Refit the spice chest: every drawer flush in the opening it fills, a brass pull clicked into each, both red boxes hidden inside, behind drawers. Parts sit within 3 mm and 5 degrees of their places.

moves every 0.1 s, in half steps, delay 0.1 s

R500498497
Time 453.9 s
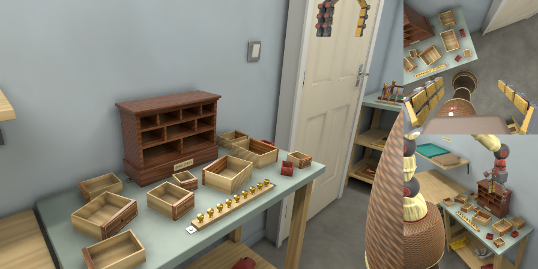C520 R605499464500600501592500538132e616371375

B502505500
R500496497 B506517500
B512532500
B517544500
B519549500
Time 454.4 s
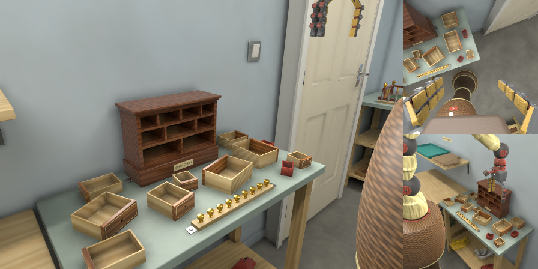C520 R598498463499600500593501538132e609371375

B517546500
B513535500
B507518500
hold
hold
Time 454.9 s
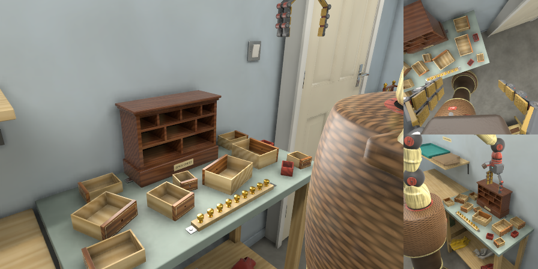C520 R576498462501600501592499538132e589371374

hold
hold
hold
hold
hold
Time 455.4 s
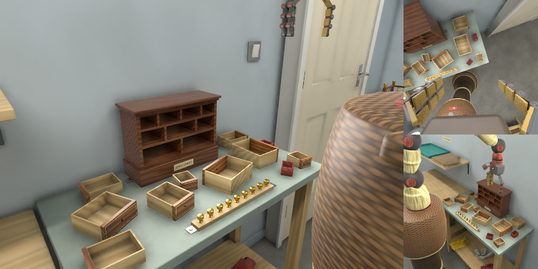C520 R578499463500600500592500538132e589371375

hold
hold
hold
hold
R499504498
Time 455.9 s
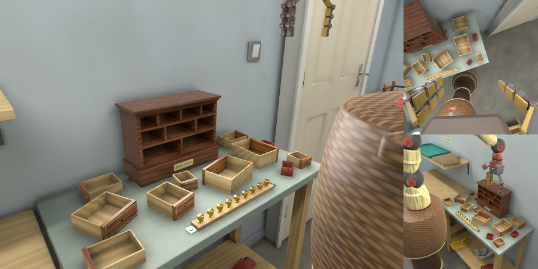C520 R579498463500600501592500538132e589371374

R499510498e499516508
R500520497e498528507
R502526496e498536504
R502532496e499540506
R500540497e499546508
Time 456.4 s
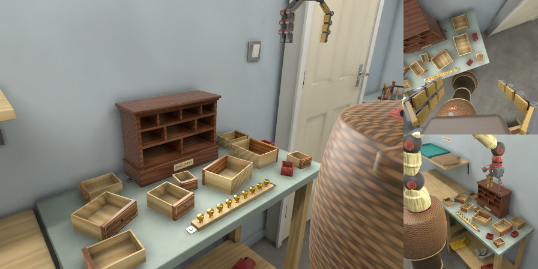C520 R579504463500600500592500538132e589375375

R500548497e498550511
R502552499e498550514
R502550499e498548511
R500544497e499548508
R500540497e499548506
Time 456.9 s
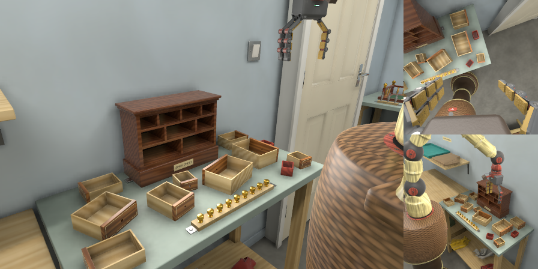C520 R579517463500600500592500538132e589386376

R500538497e499548506
R500540497e498548507
R500542497e499548508
R500542497e499546508
R502540499e499546508
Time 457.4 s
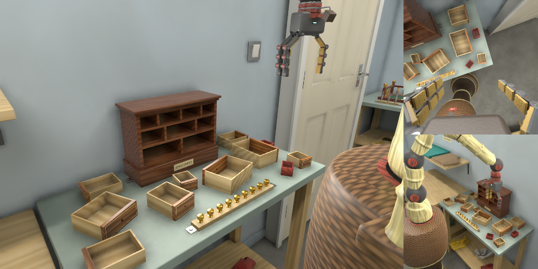C520 R578528463500600500592500538132e589398375

R502540499e499546508
R502540496e498546507
R500540497e498546507
R500540497e498546507
R500540497e498546507
